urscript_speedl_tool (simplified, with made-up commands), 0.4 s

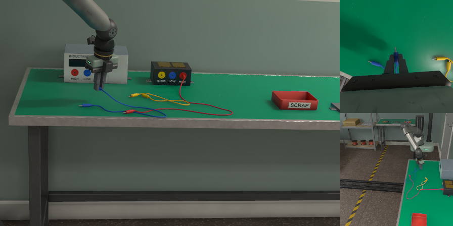R -217 608 1970, -11 98 15, 73 -3 69, 11. Base. Camera 666, 2 33 94, 100 -7 0

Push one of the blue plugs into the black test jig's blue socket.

speedl(in_tool([-0.022, 0.243, -0.030, -0.44, -0.22, 0.40]), a=5)
rq_move(255)
set_base([0.000, 0.000, 0.000])
